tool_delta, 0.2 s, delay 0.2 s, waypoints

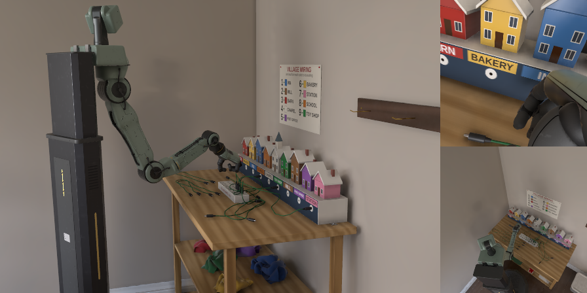R 36 561 2499, -11 90 42, 97 1 24, 12, tips 22 34 129, 23 78 130, 8 52 89, -14 48 80. Base. Camera 613, 0 17 99, 100 2 0

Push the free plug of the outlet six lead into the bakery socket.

R499500514499505501501t500500500i500501500m500500500r500500500 B500500500
